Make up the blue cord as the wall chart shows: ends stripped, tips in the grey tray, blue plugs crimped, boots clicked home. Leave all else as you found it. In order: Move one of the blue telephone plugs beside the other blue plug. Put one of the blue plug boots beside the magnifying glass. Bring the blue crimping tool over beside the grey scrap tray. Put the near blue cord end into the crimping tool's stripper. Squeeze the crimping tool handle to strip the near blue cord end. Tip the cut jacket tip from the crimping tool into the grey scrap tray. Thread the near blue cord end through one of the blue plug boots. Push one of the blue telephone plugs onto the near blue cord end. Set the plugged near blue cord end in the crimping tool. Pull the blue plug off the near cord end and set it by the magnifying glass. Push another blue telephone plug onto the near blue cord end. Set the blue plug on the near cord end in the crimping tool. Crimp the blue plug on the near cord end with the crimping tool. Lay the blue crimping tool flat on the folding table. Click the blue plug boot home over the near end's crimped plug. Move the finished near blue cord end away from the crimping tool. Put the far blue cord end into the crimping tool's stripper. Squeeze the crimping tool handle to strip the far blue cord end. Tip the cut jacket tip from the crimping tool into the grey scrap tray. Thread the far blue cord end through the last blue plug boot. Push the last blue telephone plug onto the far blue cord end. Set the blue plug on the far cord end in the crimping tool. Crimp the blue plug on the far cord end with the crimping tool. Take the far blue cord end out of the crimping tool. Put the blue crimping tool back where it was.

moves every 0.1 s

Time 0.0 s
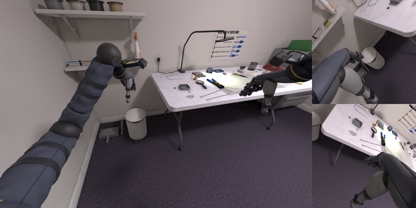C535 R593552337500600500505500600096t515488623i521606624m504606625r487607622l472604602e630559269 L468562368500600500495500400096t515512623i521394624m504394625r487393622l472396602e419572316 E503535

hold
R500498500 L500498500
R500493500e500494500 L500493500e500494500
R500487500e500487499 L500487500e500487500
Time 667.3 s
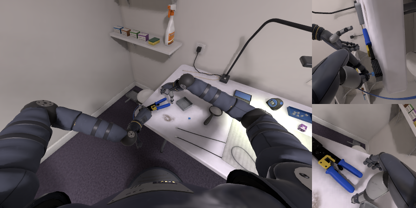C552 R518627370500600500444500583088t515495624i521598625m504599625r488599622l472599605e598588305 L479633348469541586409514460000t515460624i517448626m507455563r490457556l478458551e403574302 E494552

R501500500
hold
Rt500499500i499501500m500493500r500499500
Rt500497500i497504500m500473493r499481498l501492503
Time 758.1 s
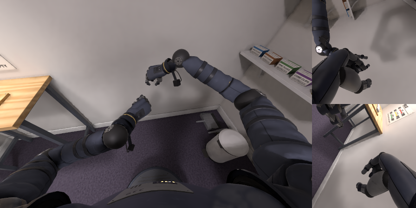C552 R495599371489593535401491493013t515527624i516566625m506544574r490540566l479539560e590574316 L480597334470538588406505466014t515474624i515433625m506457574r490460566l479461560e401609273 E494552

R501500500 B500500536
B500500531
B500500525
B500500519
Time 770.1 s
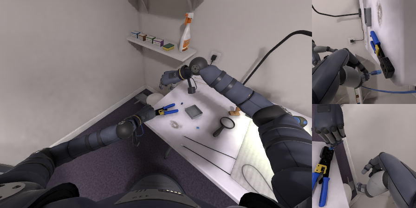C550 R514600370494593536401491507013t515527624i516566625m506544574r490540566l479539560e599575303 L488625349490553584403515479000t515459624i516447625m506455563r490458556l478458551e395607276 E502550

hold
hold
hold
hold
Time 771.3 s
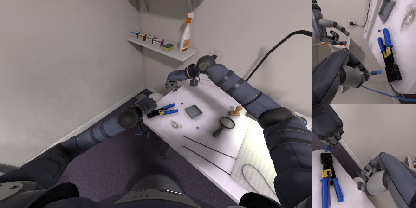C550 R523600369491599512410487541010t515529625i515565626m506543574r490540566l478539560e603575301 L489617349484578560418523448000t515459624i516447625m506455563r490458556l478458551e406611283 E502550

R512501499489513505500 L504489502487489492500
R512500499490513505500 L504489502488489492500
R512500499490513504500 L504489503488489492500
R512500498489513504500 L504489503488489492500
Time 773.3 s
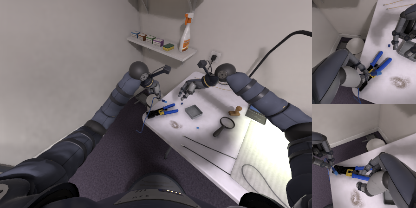C550 R534601355443575466484530594010t515529625i515565625m506544574r490540566l478539560e617575287 L505602353532591474492475403000t514459624i517447625m506455563r490458556l478458551e434601306 E502550

R490501496489512505500 L508498503489489491500e499493505
R489501497489513504500 L508498503489489491500e499494504
R489501498489513504500 L507498502488489492500e499494504
R490501499490512504500 L507499502489490492500e499495504
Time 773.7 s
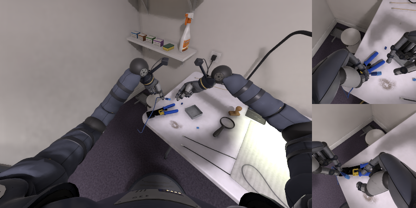C550 R529601353432565466499545589010t515529625i515565625m506544574r490540566l478539560e616576288 L509601354548581465504459409000t514459624i517447625m506455563r490458556l478458551e434599308 E502550

R494501500494507503500 L505500501493494495500e498497502
hold
L500499500
hold
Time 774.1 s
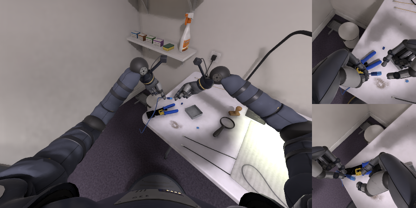C550 R528601353428561467503550586010t515529625i515565625m506544574r490540566l478539560e615576289 L511601354553576463507453412000t514459624i517447625m506455563r490458556l478458551e433598309 E502550

hold
hold
hold
hold
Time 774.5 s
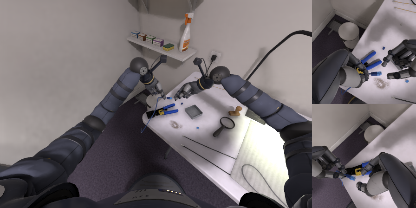C550 R528601353428561467503550587010t515529625i515565625m506544574r490540566l478539560e615576289 L511601354553576463507453412000t514459624i517447625m506455563r490458556l478458551e433598309 E502550

hold
hold
hold
hold
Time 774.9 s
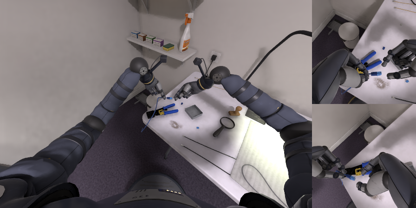C550 R528601353428561467503550587010t515529625i515565625m506544574r490540566l478539560e615576289 L511601354553576463507453412000t514459624i517447625m506455563r490458556l478458551e433598309 E502550

hold
hold
hold
hold
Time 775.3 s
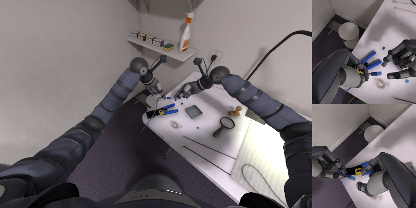C550 R528601353428561467503550587010t515529625i515565625m506544574r490540566l478539560e615576289 L511601354553576463507453412000t514459624i517447625m506455563r490458556l478458551e433598309 E502550

hold
hold
hold
hold
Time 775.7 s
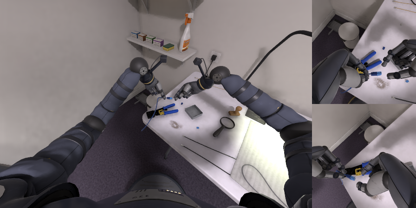C550 R528601353428561467503550587010t515529625i515565625m506544574r490540566l478539560e615576289 L511601354553576463507453412000t514459624i517447625m506455563r490458556l478458551e433598309 E502550

hold
hold
hold
hold
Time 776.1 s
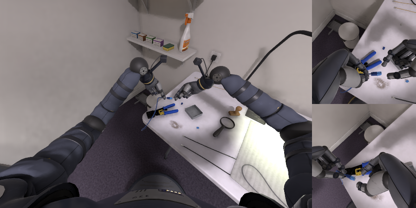C550 R528601353428561467503550587010t515529625i515565625m506544574r490540566l478539560e615576289 L511601354553576463507453412000t514459624i517447625m506455563r490458556l478458551e433598309 E502550

hold
hold
hold
hold
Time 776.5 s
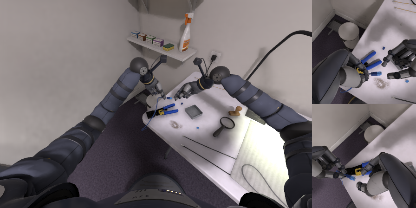C550 R528601353428561467503550587010t515529625i515565625m506544574r490540566l478539560e615576289 L511601354553576463507453412000t514459624i517447625m506455563r490458556l478458551e433598309 E502550

hold
hold
hold
hold
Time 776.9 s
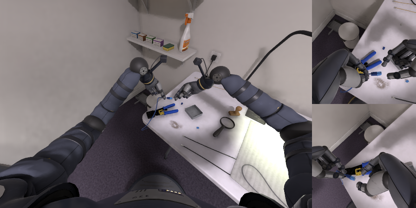C550 R528601353428561467503550587010t515529625i515565625m506544574r490540566l478539560e615576289 L511601354553576463507453412000t514459624i517447625m506455563r490458556l478458551e433598309 E502550

hold
hold
hold
hold
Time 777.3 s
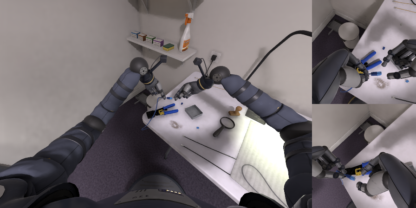C550 R528601353428561467503550587010t515529625i515565625m506544574r490540566l478539560e615576289 L511601354553576463507453412000t514459624i517447625m506455563r490458556l478458551e433598309 E502550

hold
hold
hold
hold
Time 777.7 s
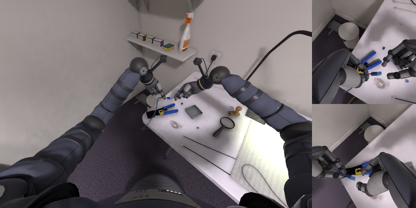C550 R528601353428561467503550587010t515529625i515565625m506544574r490540566l478539560e615576289 L511601354553576463507453412000t514459624i517447625m506455563r490458556l478458551e433598309 E502550

hold
hold
hold
hold
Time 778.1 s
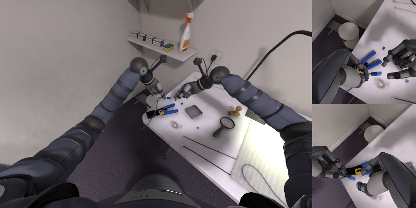C550 R528601353428561467503550587010t515529625i515565625m506544574r490540566l478539560e615576289 L511601354553576463507453412000t514459624i517447625m506455563r490458556l478458551e433598309 E502550

hold
hold
hold
hold
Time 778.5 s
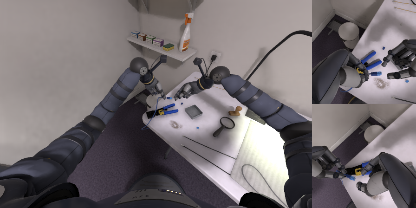C550 R528601353428561467503550587010t515529625i515565625m506544574r490540566l478539560e615576289 L511601354553576463507453412000t514459624i517447625m506455563r490458556l478458551e433598309 E502550

R496499498501503498500
R492498496503506496500
R490497496504506496500
R491497496504506496500
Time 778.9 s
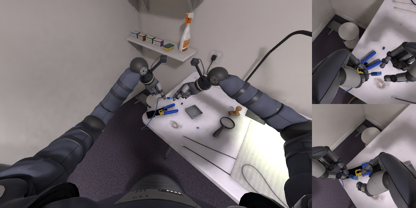C550 R525600353429565474511546588010t515529625i515565625m506544574r490540566l478539560e615576289 L511601354553576463507453412000t514459624i517447625m506455563r490458556l478458551e433598309 E502550

R493499498
R495500500
R496500501
R496500500
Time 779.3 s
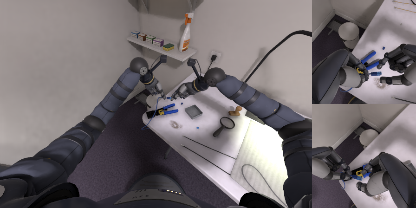C550 R522600352429567478515545588010t515529625i515565625m506544574r490540566l478539560e614576290 L511601354553576463507453412000t514459624i517447625m506455563r490458556l478458551e433598309 E502550

hold
hold
hold
Rt500506500i500495500
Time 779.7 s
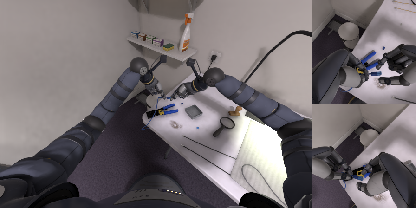C550 R522600352429567478515545588010t515529625i515565625m506544574r490540566l478539560e614576291 L511601354553576463507453412000t514459624i517447625m506455563r490458556l478458551e433598309 E502550

R499500500
Rt500506500i501495500
R500500500t500505500i501495500
Rt500505500i501495500
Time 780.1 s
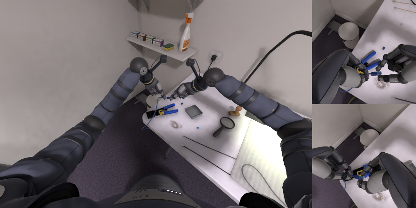C550 R522600352429567478515545588001t515535625i516559626m506544574r490540566l478539560e614576291 L511601354553576463507453412000t514459624i517447625m506455563r490458556l478458551e433598309 E502550

Rt500506500i500495500
Rt500500499i500496500
Rt500505498i500495498r500500499l501500499
Rt501509497i501492497m500500497r500500497l501500497
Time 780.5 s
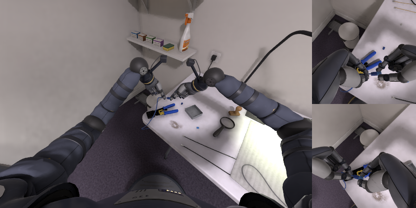C550 R522600352429567478515545588000t515536625i516556626m506544574r490540566l479539560e614576291 L511601354553576463507453412000t514459624i517447625m506455563r490458556l478458551e433598309 E502550

Rt501510497i501494497
Ri501494498m500500497r500500497l501500497
Ri501493498m500500497r500500497
Rm500500497r500500497l500500498
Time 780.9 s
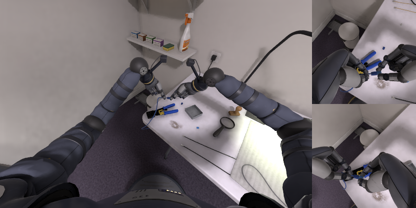C550 R522600352429567478515545588000t515538624i516556626m506544570r490540562l479539556e614576291 L511601354553576463507453412000t514459624i517447625m506455563r490458556l478458551e433598309 E502550

Rm500500497r500500497l500500498
hold
Rt500508498m500500497r500501498l500501498
hold
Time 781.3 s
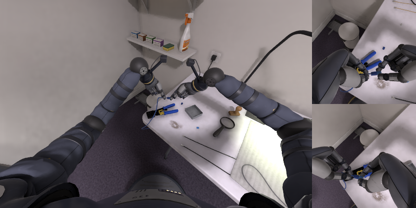C550 R522600352429567478515545588000t515538624i516556626m507544567r490540559l479540554e614576291 L511601354553576463507453412000t514459624i517447625m506455563r490458556l478458551e433598309 E502550

Rt501512496i502488495m500501498r500501499l500501499
Rt502518493i503483493m500501498r500501499l500501499
hold
Rm500500498r499501499l500501499
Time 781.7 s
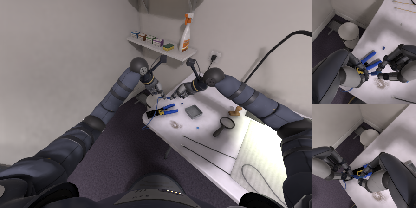C550 R522600352429567478515545588000t515539624i516555625m507545564r490541558l478541552e614576291 L511601354553576463507453412000t514459624i517447625m506455563r490458556l478458551e433598309 E502550

Rr499501499l500501499
Ri503483493r500501499
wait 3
R501500500
R502500500
hold
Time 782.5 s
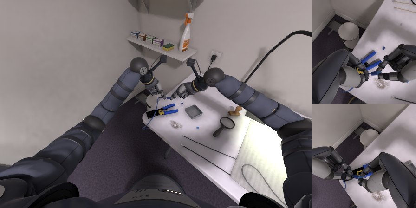C550 R522600352429567478515545588000t515539624i516555625m507545563r490542557l478542551e614576291 L511601354553576463507453412000t514459624i517447625m506455563r490458556l478458551e433598309 E502550

R502499499
hold
R500500500
hold
